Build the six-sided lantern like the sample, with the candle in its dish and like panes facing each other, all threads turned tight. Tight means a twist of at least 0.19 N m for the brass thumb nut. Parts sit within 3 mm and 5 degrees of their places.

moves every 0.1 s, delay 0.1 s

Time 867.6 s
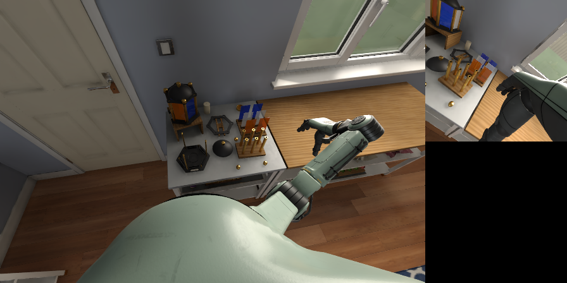C555 R613661365500600500483500598115t519487648i527625649m505626650r484626645e558632287

hold
B500500498
B500500494
B500500488
B500500482
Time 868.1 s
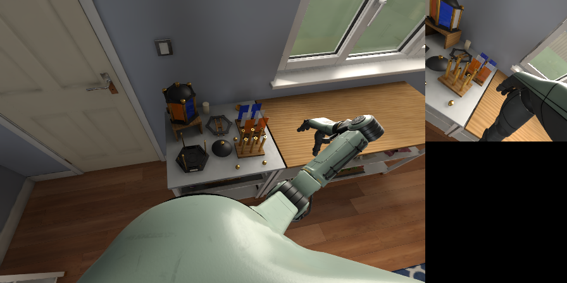C555 R613661365500600500483500598115t519487648i527625649m505626650r484626645e558632287

B500500475
R501500499 B499500469
B498500464
B498500459
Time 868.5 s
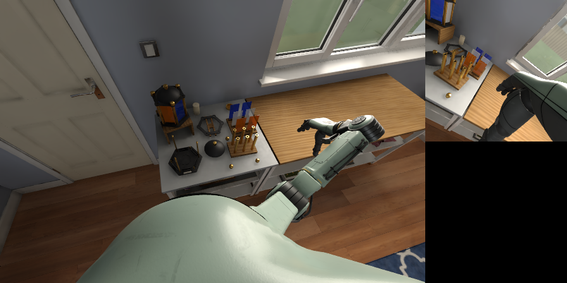C555 R613661363500600499483501598115t519487648i527625649m505626650r484626645e558632285

B499500455
B499500451
R502500492 B499500447
B500500443
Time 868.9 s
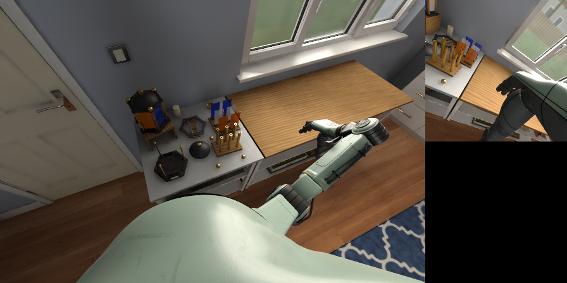C556 R614662357500600499483501598115t519487648i527625649m505626650r484626645e560634276

B501500441
R502499495 B501500439
B501500436
B501499434
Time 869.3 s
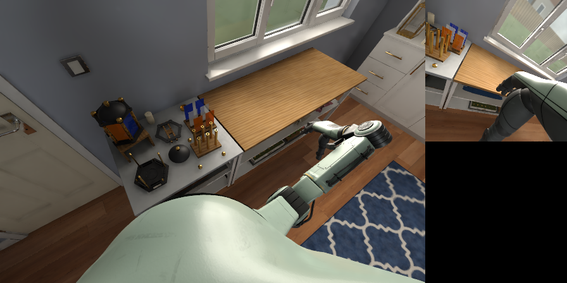C556 R615661356500600500483500598115t519487648i527625649m505626650r484626645e558634276

B501499433
B501499432
B500499431
B500499431
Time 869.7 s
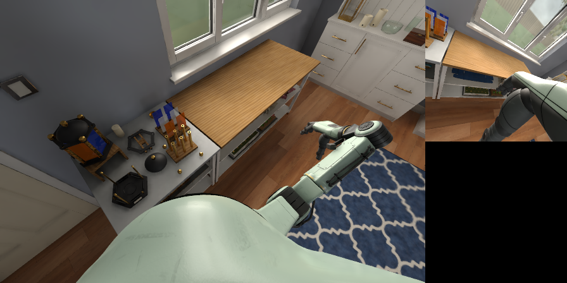C556 R615661355500600500483500598115t519487648i527625649m505626650r484626645e558634276

B500499433
B500499434
B500499436
B500499438
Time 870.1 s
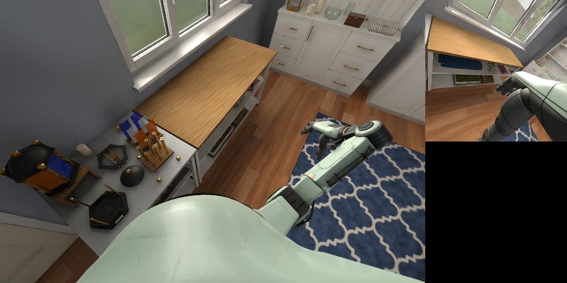C556 R615661356500600500483500598115t519487648i527625649m505626650r484626645e558634276

B499499441
B498499442
B497498442
B496498446
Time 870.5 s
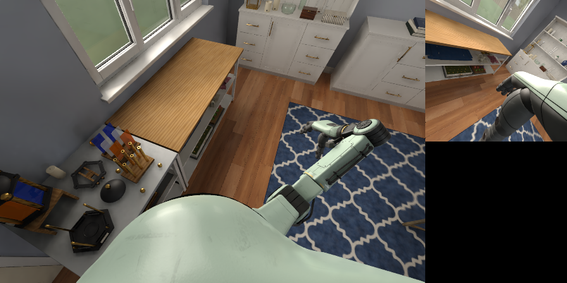C555 R614661359500600500483500598115t519487648i527625649m505626650r484626645e558633282

R498502505 B497498450
B499498455
B500498462
B501498470
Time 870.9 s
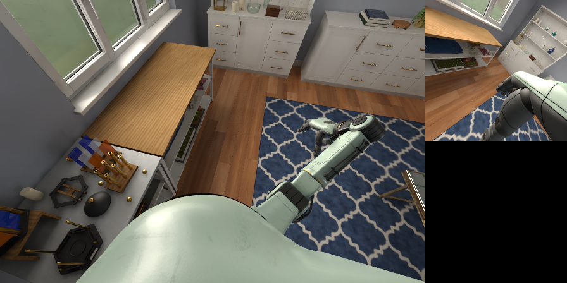C555 R613661364500600500483500598115t519487648i527625649m505626650r484626645e557632289

R499501502 B501498477
B501498485
R499499499 B501498491
B500498496
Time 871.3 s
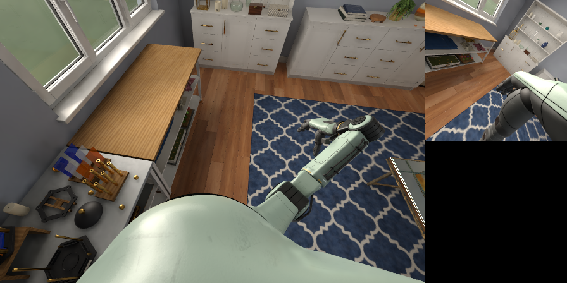C555 R613661365500600500483500598115t519487648i527625649m505626650r484626645e558632288

B503498500
B509498501
B518499504
B527499508
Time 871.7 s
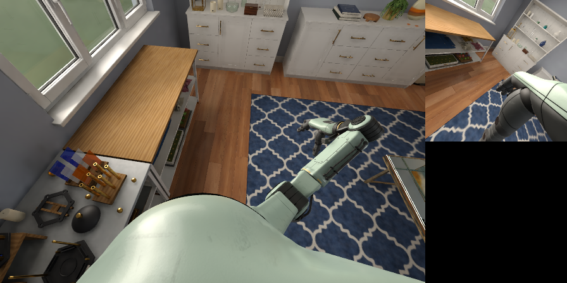C555 R613661365500600500483500598115t519487648i527625649m505626650r484626645e558632288

B536499511
B542500513
B548500514
B553501513
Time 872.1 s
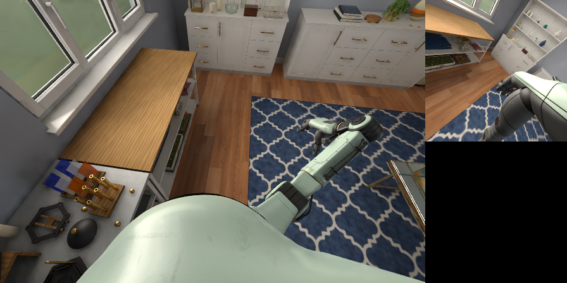C555 R613661365500600500483500598115t519487648i527625649m505626650r484626645e558632284

B557501512
B559502511
B560502510
B560502508
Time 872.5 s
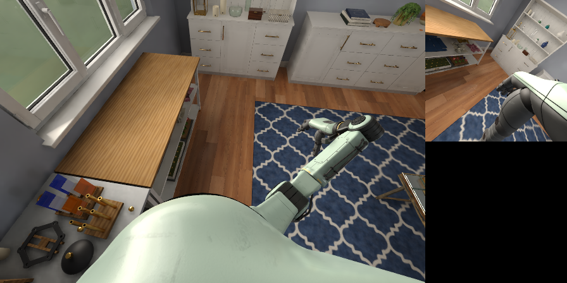C555 R613661365500600500483500598115t519487648i527625649m505626650r484626645e558632284

B558503506
B555503506
B550503502
B545502499
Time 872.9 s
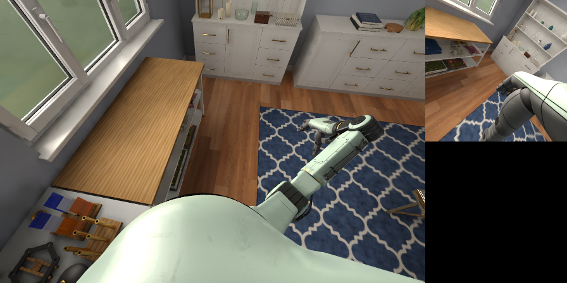C555 R613661364500600500483500598115t519487648i527625649m505626650r484626645e558632287

B538502498
B530502498
B522502497
B514502496
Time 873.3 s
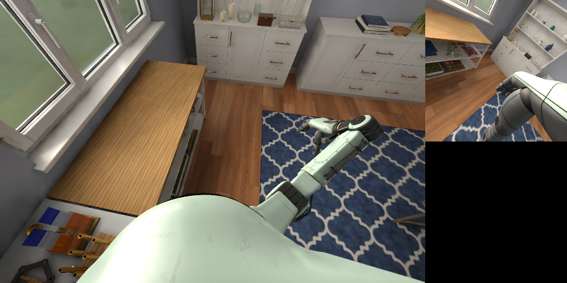C555 R613661364500600500483500598115t519487648i527625649m505626650r484626645e558632285

B505502497
B500502502
B499502510
B500502518
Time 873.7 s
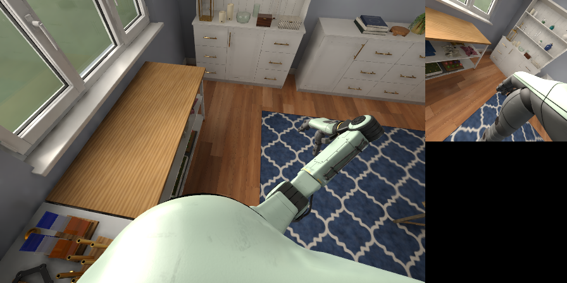C555 R613661365500600500483500598115t519487648i527625649m505626650r484626645e557632288

B500502524
R498500503 B500502528
B500502533
B500502539
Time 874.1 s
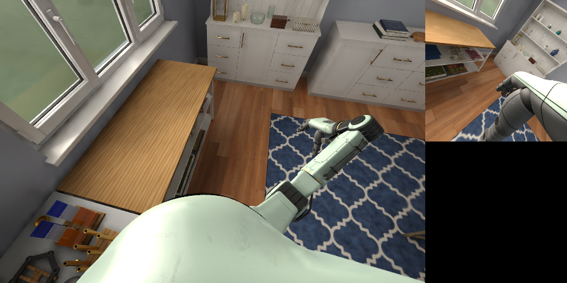C555 R613661365500600500483500598115t519487648i527625649m505626650r484626645e559632286

B500502544
R499500501 B500502548
B500502551
R499500500 B500502555
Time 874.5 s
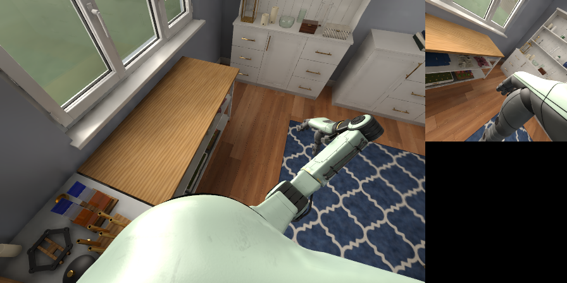C555 R613661365500600500483500598115t519487648i527625649m505626650r484626645e558632287

B499502559
B499502562
R499500500 B499502565
B500502567
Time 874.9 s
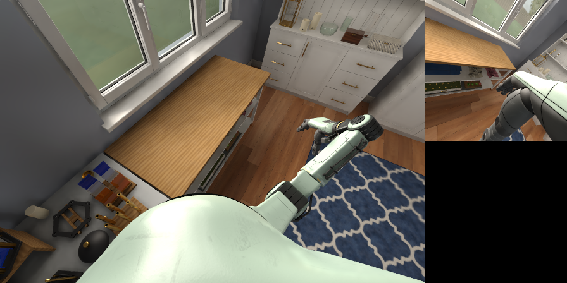C555 R612661365500600500483500598115t519487648i527625649m505626650r484626645e559632286

B500502568
B499502567
B499502567
B499502569
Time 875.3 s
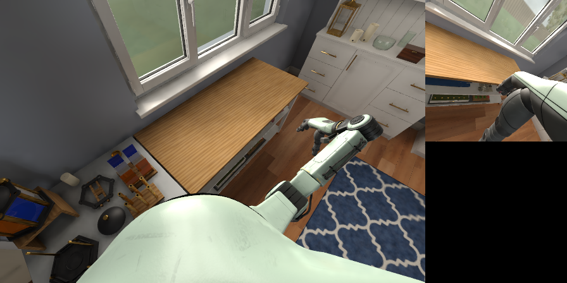C555 R612661365500600500483500598115t519487648i527625649m505626650r484626645e559632286

B499502567
B498502565
B498503563
B498503562
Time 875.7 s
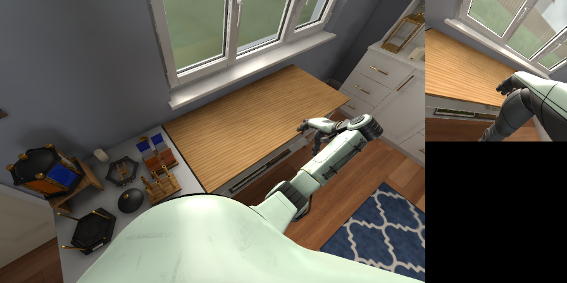C555 R612661365500600500483500598115t519487648i527625649m505626650r484626645e559632286

B498503559
B498503554
B498503550
B498503546
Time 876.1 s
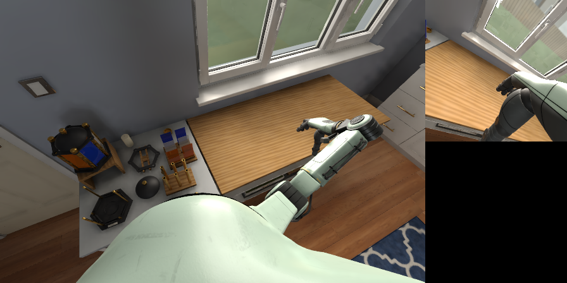C555 R612661365500600500483500598115t519487648i527625649m505626650r484626645e558632287

R501500499 B498503542
B498503537
B498503531
B499503525
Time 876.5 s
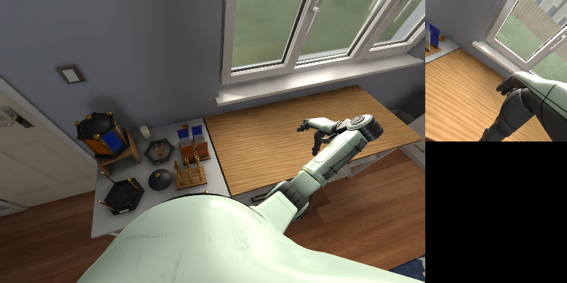C555 R613661365500600500483500598115t519487648i527625649m505626650r484626645e558632287

B499503520
B499503513
R501499499 B499503507
hold
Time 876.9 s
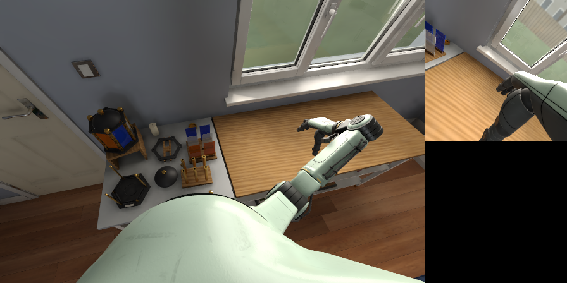C555 R613661365500600500483500598115t519487648i527625649m505626650r484626645e558632287

R501500499
hold
hold
hold
B500500500
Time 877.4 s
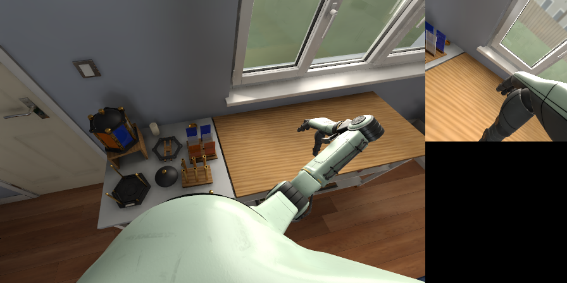C555 R613661365500600500483500598115t519487648i527625649m505626650r484626645e558632287

Ri501500500r500492501
Ri502500500m501500500r500462497
Ri503500500m502500500r502428468
Rm503500500r502435444
Rr504465441
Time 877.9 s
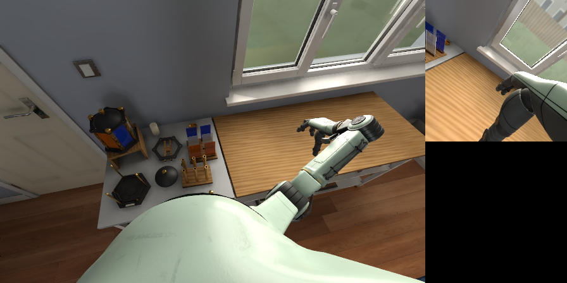C555 R613661365500600500483500598115t519487648i530625649m507626650r485556616e558632287

Rr502492464
hold
hold
R495500503t500503501i500494501m500497500
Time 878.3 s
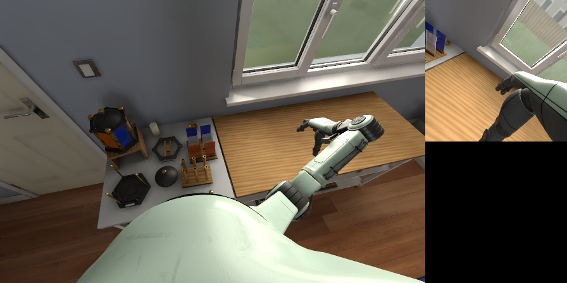C555 R613661365500600500483500598115t519487647i530625649m508626650r487548581e558632287

R489501506t500506501i500491501m500493500
R478502511500501500500t500509501i500489500m500490500
R469503516t500511500i500490500m500489500
R460504521500501500500t500511500i500490500m500489500
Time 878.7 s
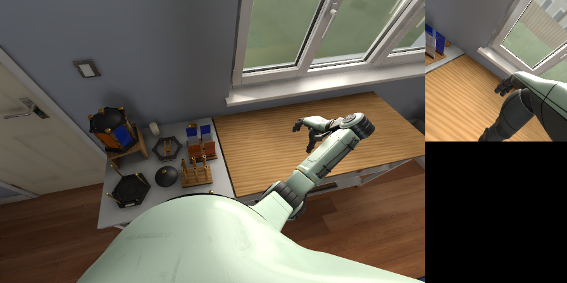C555 R606662368500600500484500599102t520495649i530614650m508617650r487548580e554634288

R456505524500502500500t500511500i500490500m500489500
R454505525t500506500i500496500m500490500
R453505524500501500500t500505500i501496500m500495500
R453504524500502500500t500504500m500496500
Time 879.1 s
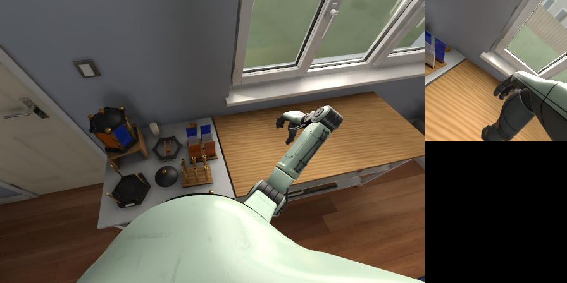C555 R587664379500600500486500599079t520506649i530604650m508604650r487548580e544639291

R454504525i500498500r500500499
R454505525500501500500t500514500i499493500m500493499r500500497
R454505525501501500500t500502500i500499500m500499500r500500499
R453505525501502500500t500499500m500501500r500500501
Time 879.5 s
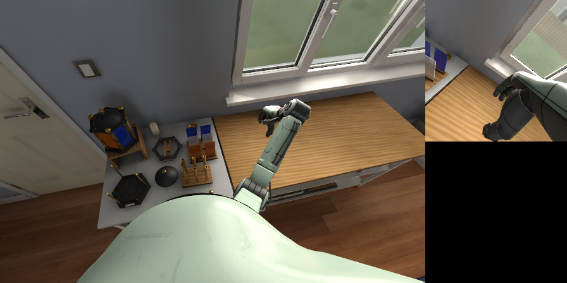C555 R564666392501600500488500599064t520516649i530599650m508599649r487548578e531643295

R453505524
R454504524500501501500
R454504524500501501500
R454505525501502500500
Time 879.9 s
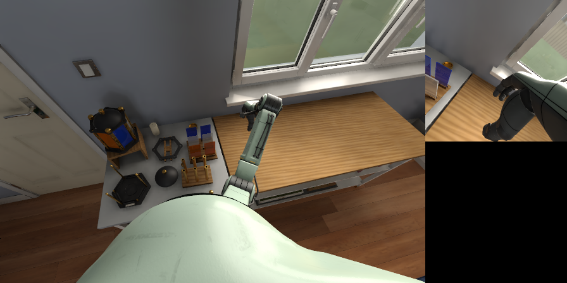C555 R546668401500600499490501600071t519511649i531601650m508601650r487548580e524643298

R453505525
R454504524501501500500
R454504524500502500500
R454505525
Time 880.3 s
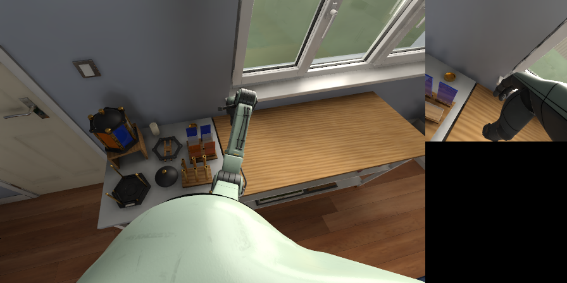C555 R525670412500600499493501600071t519511649i531601650m508601650r487548580e515642303

R454504525501501500500
R454504525501502500500
R453504524
R453504524501501500500
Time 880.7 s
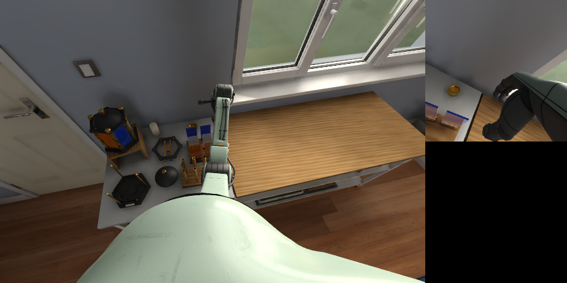C555 R505672424500600499496501600071t520511649i531601650m508601650r487548580e505638310

R454505525501502500500
R454505525
R455504524501501500500
R460503522
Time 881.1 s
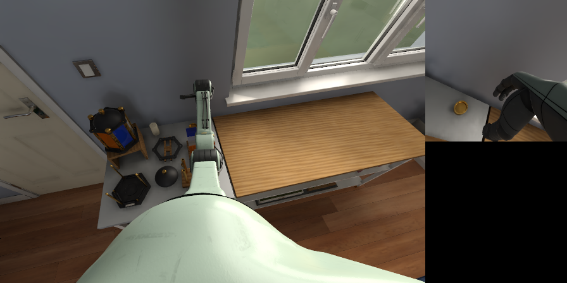C555 R484675435501600499498501600071t520511649i531601650m508601650r487548580e496630319

R466503518501501501500
R477502513
R486501508501501500500
hold
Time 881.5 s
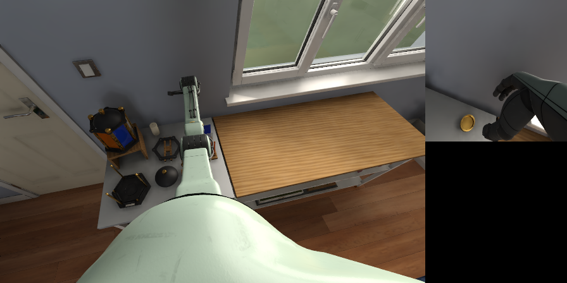C555 R471676442500600499499501600071t520511649i531601650m508601650r487548580e488620326

R499499501
R501500500
hold
hold
R500503500e500503500
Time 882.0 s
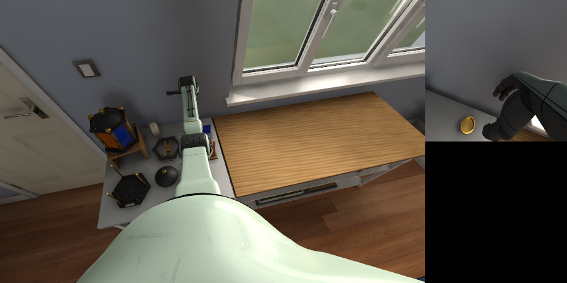C555 R470676442500600500499500600071t520511649i531601650m508601650r487548580e487618327

R500509500e500509500
R500515500e500516500
R500520500e500520500
R500524500e500521500
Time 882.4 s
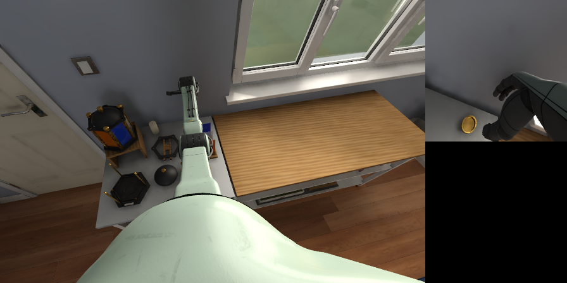C555 R470676442500600500499500600071t520511649i531601650m508601650r487548580e487617327

R500525500e500520500
R500522500e500520500
R500520500e500520500
R500520500e500520500
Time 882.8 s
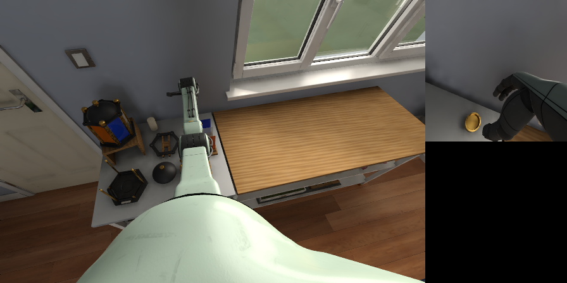C555 R470678442500600500499500600071t520511649i531601650m508601650r487548580e487617327

R500520500e500520500
R500519500e500521500
R500520500e500521500
R500520500e500521500
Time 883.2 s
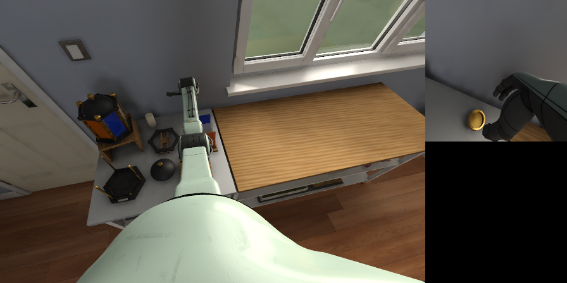C555 R470678442500600500499500600071t520511649i531601650m508601650r487548580e487618327

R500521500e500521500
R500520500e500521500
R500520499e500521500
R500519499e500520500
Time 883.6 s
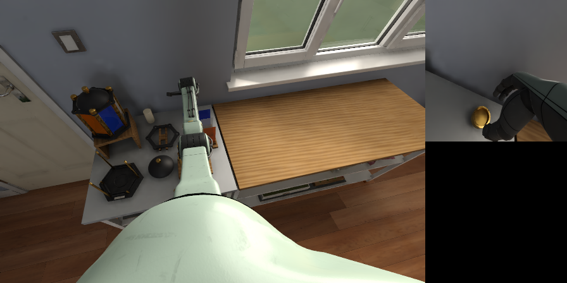C555 R470677442500600500499500600071t520511649i531601650m508601650r487548580e487617327

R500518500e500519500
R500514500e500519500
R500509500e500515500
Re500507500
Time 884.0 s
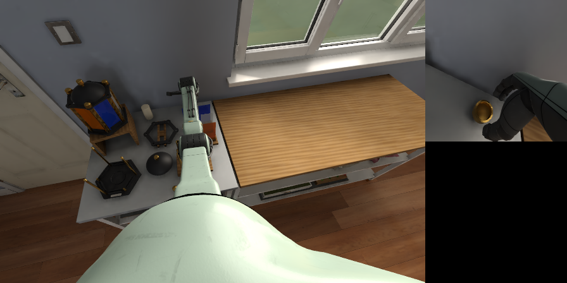C555 R470676442500600500499500600071t520511649i531601650m508601650r487548580e487618327

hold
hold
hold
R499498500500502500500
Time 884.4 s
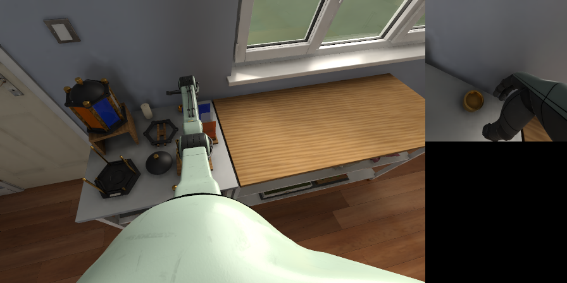C555 R470676442500600500499500600071t520511649i531601650m508601650r487548580e487619327

R499493500500504500500
R498486500500507500500
R496480501500511500500
R495474501500515500500
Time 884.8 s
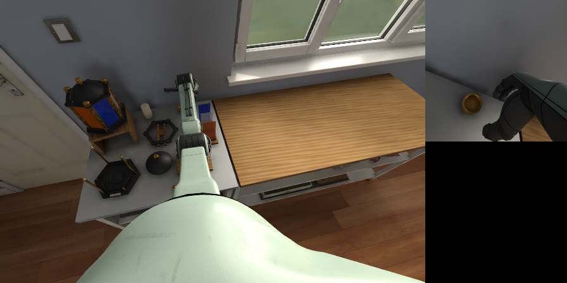C555 R469671442500600500508500600071t520511649i531601650m508601650r487548580e486618327

R493470501500517500500
R488472502500517500500
R482476503500517500500
R479485503499515500500
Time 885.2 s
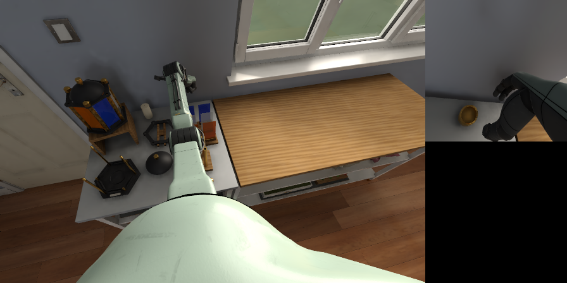C555 R465659443499600501533500594071t520511649i531601650m508601650r487548580e480613329

R479493503499512499500
R485498502500509499500
R491499501500505500500
R496499501500502500500
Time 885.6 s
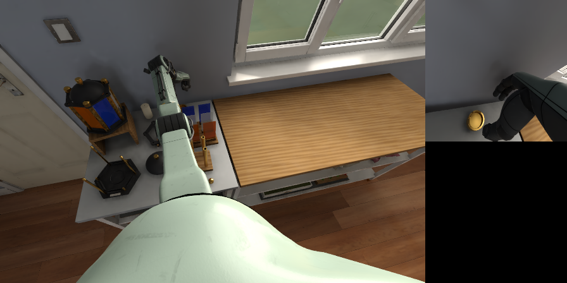C555 R457656444500600500549500587071t520511649i531601650m508601650r487548580e472601334

hold
hold
hold
R500502500
R500508500e500509500
